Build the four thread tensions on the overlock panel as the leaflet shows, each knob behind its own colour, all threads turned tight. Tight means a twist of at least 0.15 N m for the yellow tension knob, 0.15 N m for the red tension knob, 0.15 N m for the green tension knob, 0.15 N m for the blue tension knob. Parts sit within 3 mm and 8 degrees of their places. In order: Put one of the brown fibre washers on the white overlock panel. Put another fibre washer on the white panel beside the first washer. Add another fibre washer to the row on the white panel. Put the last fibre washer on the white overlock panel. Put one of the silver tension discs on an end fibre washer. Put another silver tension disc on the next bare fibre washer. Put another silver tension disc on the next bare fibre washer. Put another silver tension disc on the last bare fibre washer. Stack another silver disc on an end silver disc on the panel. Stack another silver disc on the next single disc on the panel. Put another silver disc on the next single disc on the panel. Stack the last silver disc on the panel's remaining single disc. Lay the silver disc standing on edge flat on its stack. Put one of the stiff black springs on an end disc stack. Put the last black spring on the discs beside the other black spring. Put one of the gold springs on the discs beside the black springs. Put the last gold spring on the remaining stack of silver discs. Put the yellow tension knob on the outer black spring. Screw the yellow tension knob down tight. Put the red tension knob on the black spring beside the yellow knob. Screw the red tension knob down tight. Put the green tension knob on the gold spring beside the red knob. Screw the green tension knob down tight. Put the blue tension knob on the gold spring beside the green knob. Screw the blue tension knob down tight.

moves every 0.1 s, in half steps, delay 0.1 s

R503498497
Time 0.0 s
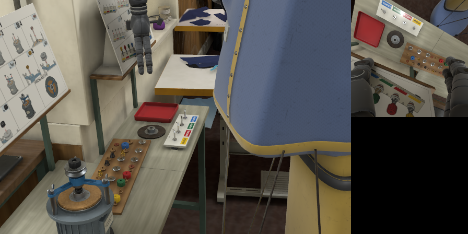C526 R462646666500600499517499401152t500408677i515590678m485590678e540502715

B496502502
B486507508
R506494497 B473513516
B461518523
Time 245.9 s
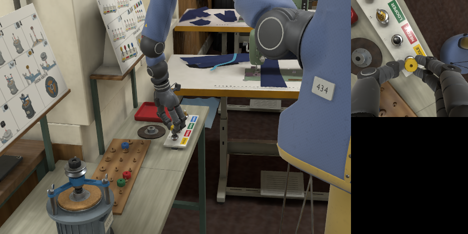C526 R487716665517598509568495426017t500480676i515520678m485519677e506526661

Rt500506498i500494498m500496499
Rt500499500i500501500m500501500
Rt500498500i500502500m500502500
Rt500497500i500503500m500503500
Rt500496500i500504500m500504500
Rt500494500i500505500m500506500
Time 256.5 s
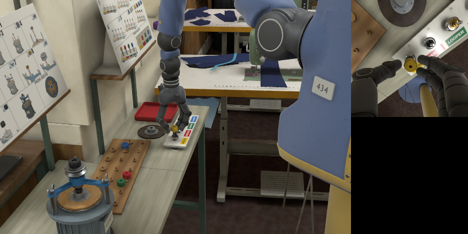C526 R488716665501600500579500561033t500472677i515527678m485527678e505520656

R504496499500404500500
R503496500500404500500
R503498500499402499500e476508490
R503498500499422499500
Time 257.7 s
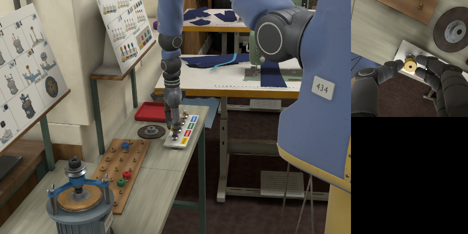C526 R489716665500600500482500598024t500476677i515522678m485523678e497519650

Rt500499500i500499500m500496500
Rt500504499i500497499m500498500
Rt500513495i500490496m500492497
Rt500522491i500484494m500486495
Rt500522491i500484494m500485494
R503496500500518500500i500484494
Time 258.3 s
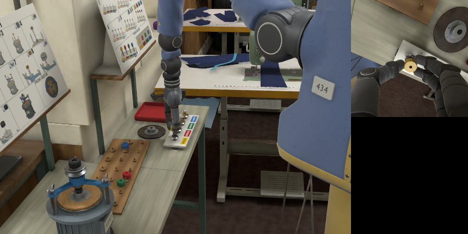C526 R489716664500600500482500598018t500479676i515519678m485520678e497519650

R503496500500558500500
R501496501501586501500
R501496501501596501500t500522490i500483494m500484494
R503496500500596500500t500524489i500482493m500483493
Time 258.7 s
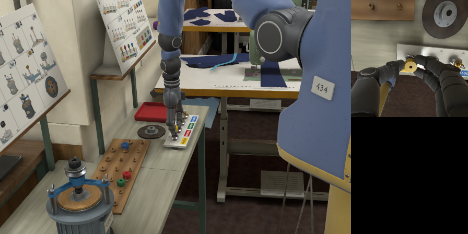C526 R488716665500600500538500593018t500479676i515519678m485520678e501519653

R501496499500596500500
R501496499500598500500e525510526
R501496499501596501500
R503496500501596501500
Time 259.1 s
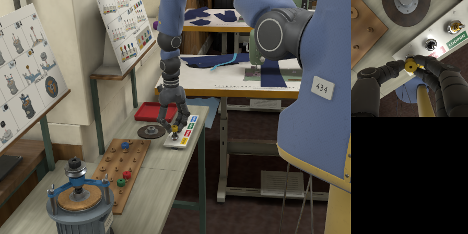C526 R488716665500600500586500551017t500480676i515519678m485520677e505520657

R503496500500596500500
R501496499500596500500
R501496499500596500500e527514524
R501496499500596500500
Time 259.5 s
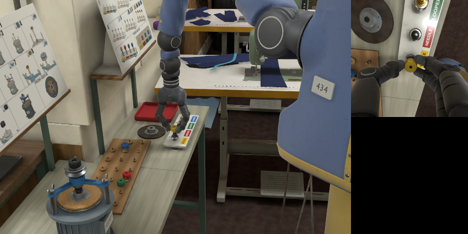C526 R488716665500600500595500470017t500480676i515519678m485519677e513521662

R504496499501596501500
R501496499501596501500
R501496499500596500500
R501496499500596500500
